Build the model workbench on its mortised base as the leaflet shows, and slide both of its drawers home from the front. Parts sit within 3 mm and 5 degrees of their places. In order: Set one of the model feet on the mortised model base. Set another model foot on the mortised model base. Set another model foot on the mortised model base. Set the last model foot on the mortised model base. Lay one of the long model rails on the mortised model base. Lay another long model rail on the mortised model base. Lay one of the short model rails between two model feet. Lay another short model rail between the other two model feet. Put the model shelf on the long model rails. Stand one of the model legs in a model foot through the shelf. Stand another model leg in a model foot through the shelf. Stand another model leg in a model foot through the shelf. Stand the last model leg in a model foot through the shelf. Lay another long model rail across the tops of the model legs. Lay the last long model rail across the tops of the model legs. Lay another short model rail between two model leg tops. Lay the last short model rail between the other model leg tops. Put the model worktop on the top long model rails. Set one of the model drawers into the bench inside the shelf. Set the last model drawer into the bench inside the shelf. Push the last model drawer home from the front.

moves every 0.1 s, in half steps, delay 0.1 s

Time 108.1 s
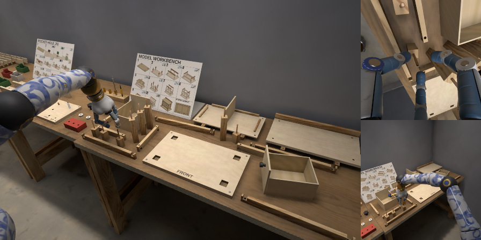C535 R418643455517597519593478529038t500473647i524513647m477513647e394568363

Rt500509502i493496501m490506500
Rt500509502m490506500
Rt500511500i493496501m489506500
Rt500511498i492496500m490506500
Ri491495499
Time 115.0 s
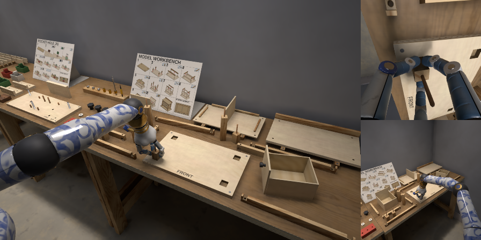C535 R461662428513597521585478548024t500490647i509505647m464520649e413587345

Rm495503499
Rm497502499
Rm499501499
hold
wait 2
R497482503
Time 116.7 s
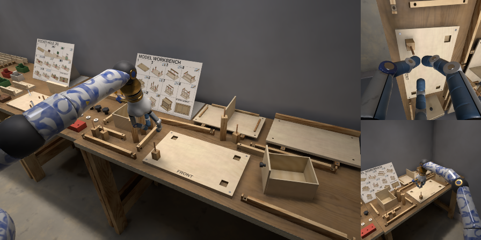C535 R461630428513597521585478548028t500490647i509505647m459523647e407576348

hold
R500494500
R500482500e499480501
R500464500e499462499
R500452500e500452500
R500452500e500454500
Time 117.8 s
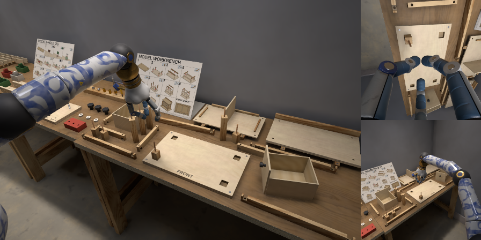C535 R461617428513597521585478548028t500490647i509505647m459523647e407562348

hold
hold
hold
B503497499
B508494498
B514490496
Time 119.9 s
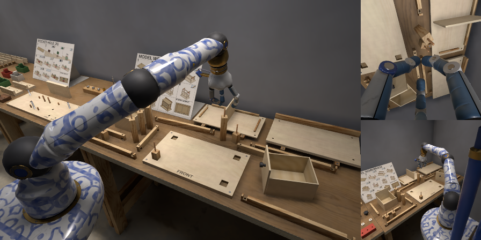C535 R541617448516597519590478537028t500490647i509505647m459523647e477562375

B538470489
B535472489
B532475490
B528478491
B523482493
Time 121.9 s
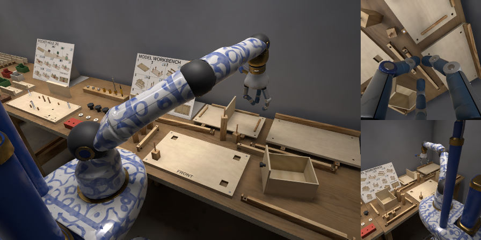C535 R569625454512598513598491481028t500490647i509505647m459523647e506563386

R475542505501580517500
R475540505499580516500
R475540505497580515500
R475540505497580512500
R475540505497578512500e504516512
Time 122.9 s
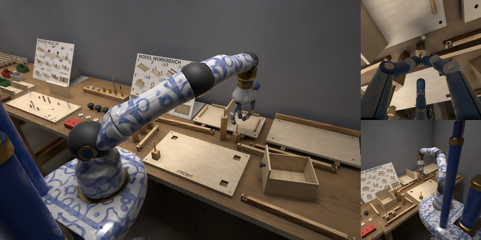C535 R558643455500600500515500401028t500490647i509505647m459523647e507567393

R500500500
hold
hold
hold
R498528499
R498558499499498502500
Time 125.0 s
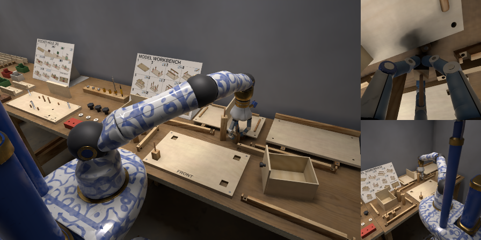C535 R557663455499600500515500401022t500490647i509505647m468518648e510576393

Rm506496499
Ri500500499m506496499
hold
Ri499501499
Ri498502499
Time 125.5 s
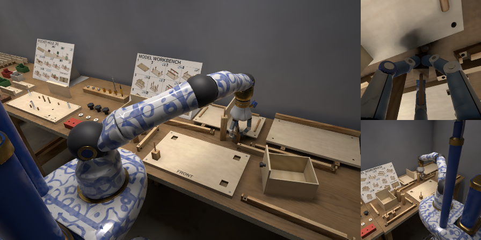C535 R557663455499600500515500401020t500490647i509504647m471517648e510576393

R500496500i497502499
R500474500t500501499
R499448494
R494432477498492499500
R490432453500484500500
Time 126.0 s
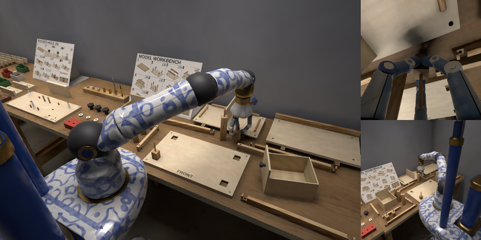C535 R556655453499600500517500402020t500490646i509505646m471517648e509570391

R484450422499474502500
R479476397499466502500
R477512394499464502500
R479540405498466503500
R485548435498476503500
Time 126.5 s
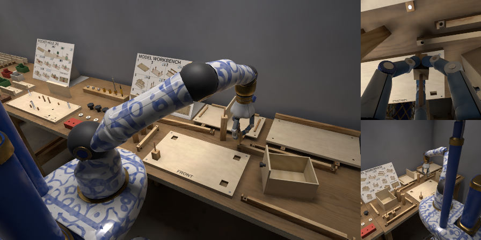C535 R552650432500600499541500409020t500490646i509505646m471517648e506560369

R492540461499486502500
R495522482
hold
R501500498
hold
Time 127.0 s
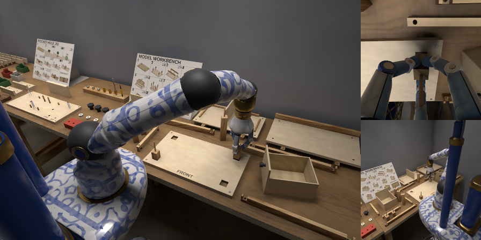C535 R550657425499600499549500413020t500490646i509505646m471517648e507561365

R500500500499500502500
R499502502498496503500
R501504503497494505500
R501506503
R502508501
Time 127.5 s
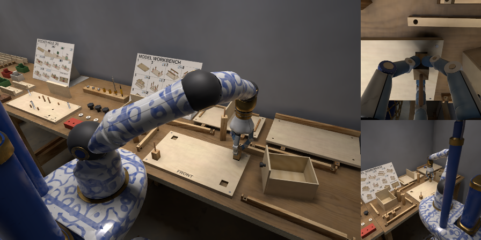C535 R550658425496600497551499414020t500490646i509505646m471517648e508563367

R500508500
R500508500
R500514500
R500518500
R500512500
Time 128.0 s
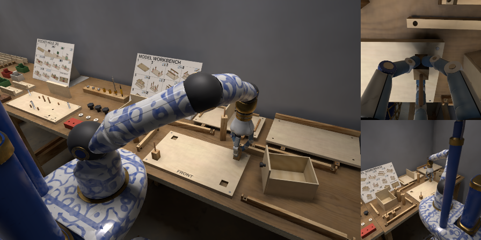C535 R551661425496600497551499414020t500490646i509505646m471517648e509564367

hold
hold
Rt500500501i500499501m493504501
hold
Rt500500501i499498501m492504501
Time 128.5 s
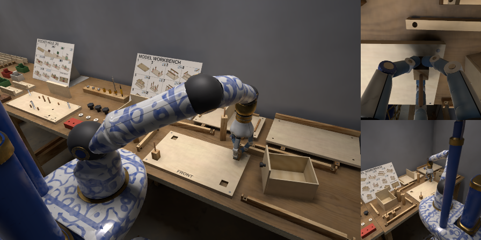C535 R551662425496600497551499414023t500490647i509505647m467519649e509565367

Ri499500500m494504500
Rm495503499
Rt500500499i500501499m498501499
hold
hold
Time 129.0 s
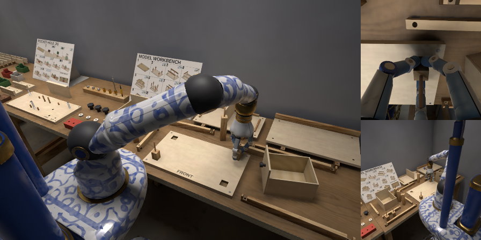C535 R551662425496600497551499414027t500490646i508505646m461522648e509565367

hold
Rm499501499
hold
Rm499501499
hold
R501490503
R503480507
R504468505
R502464501
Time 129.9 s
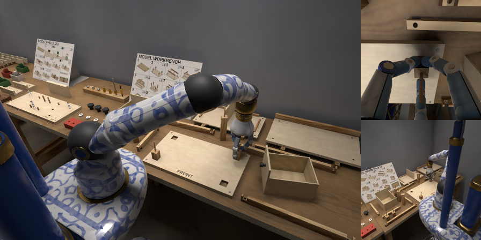C535 R551659426496600497551499414028t500490646i508505646m460523647e508563367

R500476500
hold
hold
hold
R498472499t500489500i511506500m516491500
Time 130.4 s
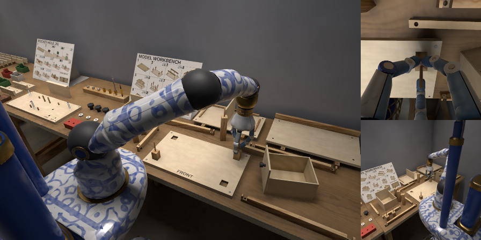C535 R551655426496600497551499414028t500490646i508505646m460523647e508562367

R497444501498498499500t500483500i515509500m516491499
R489426502500496500500m514492499
R476426508500490500500
R443440517500478500500t500497500
R407460528502466501500
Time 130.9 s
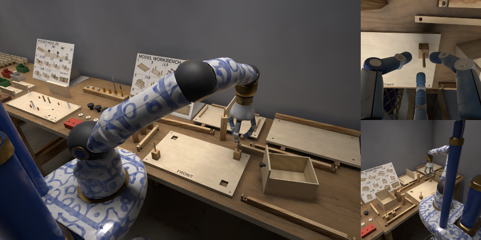C535 R547640427497600497556499417038t500473646i523513646m476514647e502552366

R389472534502458501500i501500500
R381478534501456503500
R380478536501454503500
R380478536501454503500
R380478536502454504500
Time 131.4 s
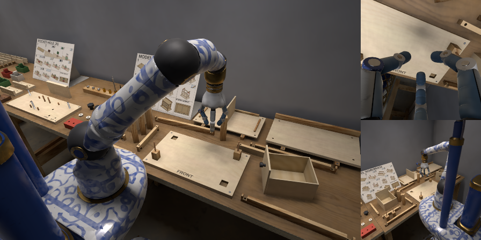C535 R515632436499600497585499448039t500473646i524514646m476514647e493540365

R380478536502454504500
R380478536502454504500e483482515
R380478536501454503500e487488520
R380478536501456503500e488490528
R380478536501454503500e487490534
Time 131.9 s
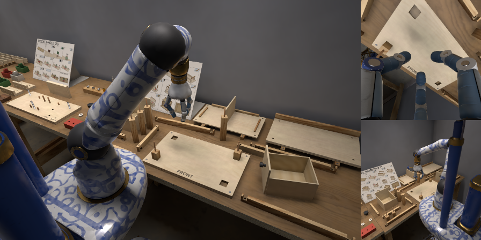C535 R487627444499600498599500483039t500473646i524514646m476514647e487535370

R380478536501454503500e490492541
R379478538502454504500e490494548
R378478537502454504500e488496554
R378480537502454501500e485500562
R379486538502454501500e481502572
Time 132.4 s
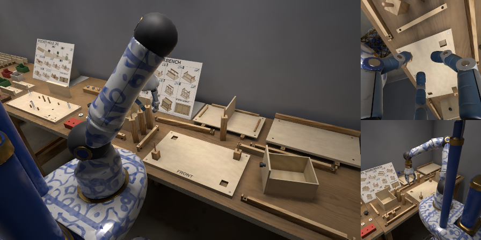C535 R456621453500600498597501524039t500473646i524514646m476514647e482533383

R379490538501454503500e479506579
R379496538501454503500e474510583
R379506538503454502500e468514589
R386528535503456502500e466522595
R396548530502462501500e464530594
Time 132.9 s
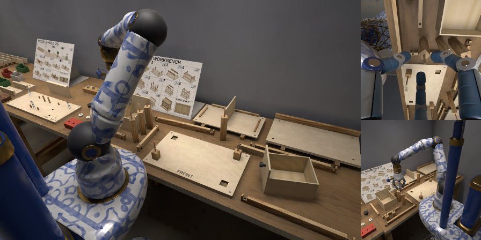C535 R424621462501600499579500561039t500473646i524514646m476514647e474536406

R427552524502472501500
R455544514502484501500
R474538507501490503500e496524536
R475536505501490503500e535578556
R482530505502492501500e565632572
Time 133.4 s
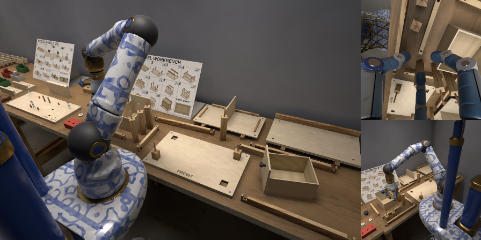C535 R409633466501600499566501575039t500473646i524514646m476514647e472546422

R492514504e554616552
R499504502e522556522
R498500499
hold
hold
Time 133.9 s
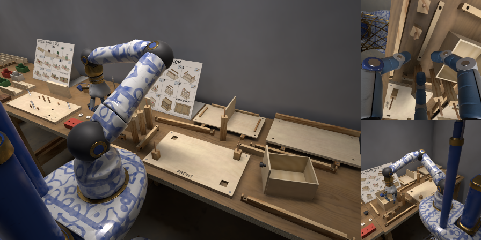C535 R408635467500600500564500577039t500473646i524514646m476514647e479562429

hold
R499500502
Re503508502
hold
hold
hold
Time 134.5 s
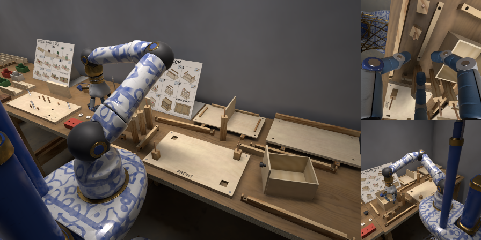C535 R408635467500600500564500577039t500473646i524514646m476514647e479563429

hold
R503496499502500501500
R508484503503502502500
R516466505505502503500
R523448508508504506500e518466462
R531432508512504508500e521454447
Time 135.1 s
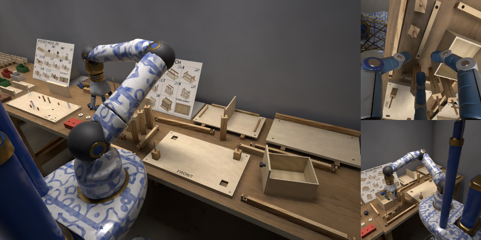C535 R410631468498600503565499576039t500473646i524514646m476514647e482559425

R534416506514504507500e521446432
R539404502516504505500e517440420
R538394496518504505500e510432406
R537390488521502502500e499428396
R530390479523500498500e486426387
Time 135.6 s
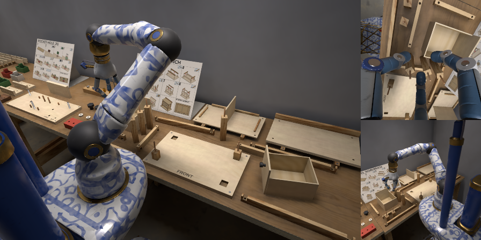C535 R419606469492598518568492573039t500473646i524514646m476514647e486542402

R519396472520500494500e467426387
R508406467517498492500e446426390
R492422466515496488500e427430397
R479444467511494483500e406436409
R467468474505492482500e391442428
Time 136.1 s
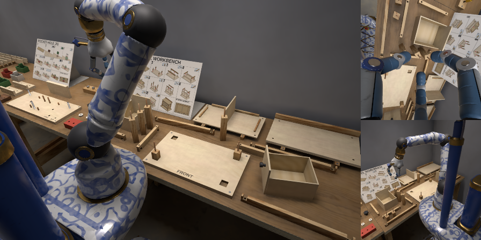C535 R422582462498594535565475571039t500473646i524514646m476514647e471524374

R458492484499492483500e383452452
R454514496495494485500e382462475
R454536508492496487500e386472499
R457556515488496490500e393482520
R463574519484496495500e404490537
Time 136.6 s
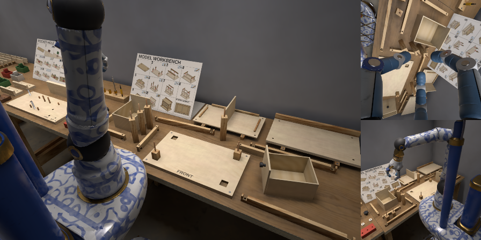C535 R411584460510594532557468576039t500473646i524514646m476514647e440515370

R471584519482498498500e419498550
R478588519480500501500
R485590516480500506500
R488588514480500508500e466512566
R493582510482502510500e483514566
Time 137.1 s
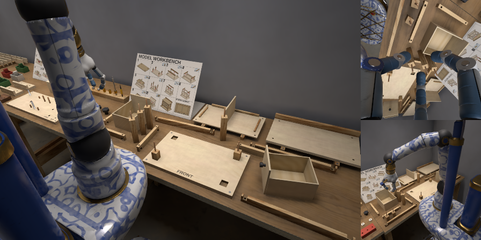C535 R404607464510598515556482581039t500473646i524514646m476514647e424516385

R497574508483504511500e492516559
R495562504487504513500e496514550
R496548502488504511500e501512542
R499534502492502509500e503510531
R500522500e504506519
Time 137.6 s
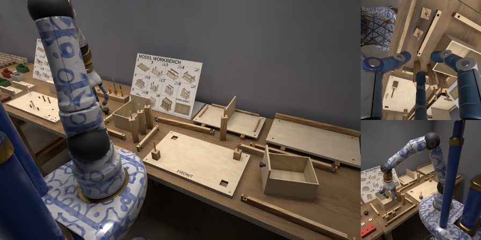C535 R403624465502600501559498580039t500473646i524514646m476514647e422520399

R498510499498500503500e502502508
hold
hold
hold
hold
hold
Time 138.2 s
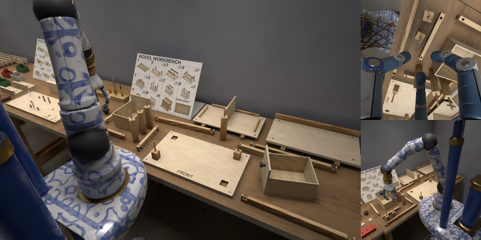C535 R402626465500600500559500580039t500473646i524514646m476514647e423520400

R503534507
R505566515
R505578518
R505568515
R503540507
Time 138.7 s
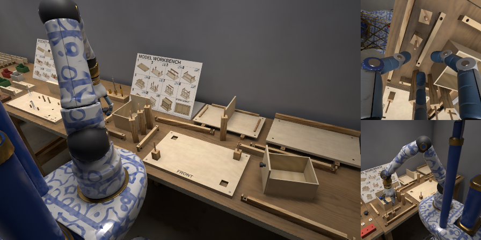C535 R403641468500600499560501580039t500473646i524514646m476514647e420525410

R501516503
hold
hold
Rt500486500i492496500m508495500
Rt500483500i493496501m507496501
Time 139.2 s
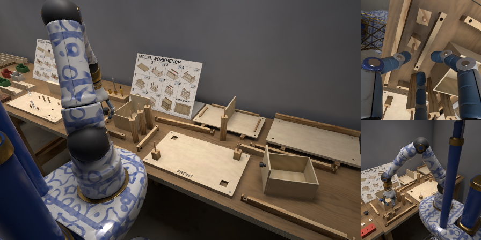C535 R403643469500600500560500580039t500470647i523513647m477513647e420526411

Rt500483500i493496501m507496501
Ri493496501m507496501
Ri492495500m508495500
Ri492496499m508496499
Ri495497499
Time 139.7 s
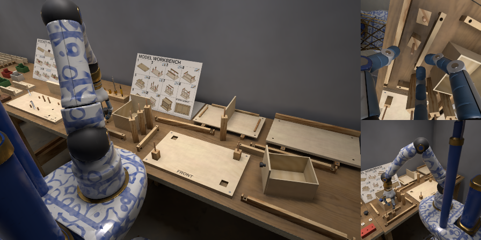C535 R403643469500600500559500580032t500453647i511507648m489506648e420526411

hold
hold
R500528500501502498500
R498558499501504498500
R498576499500504500500
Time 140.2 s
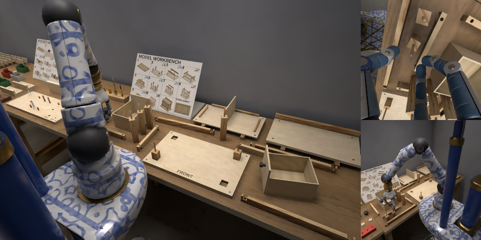C535 R403649468500600500561500580029t500453647i509505647m491505647e419528414

R501576498
R501562496
R496544495500500500500
R496522495
hold
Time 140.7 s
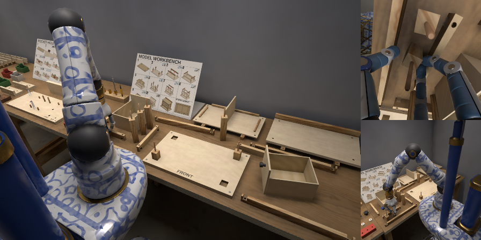C535 R402663468500600499561500579029t500453647i509505647m491505647e416534422

hold
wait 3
Rt500508501
Rt500507502
Rt500507501
Rt500508500
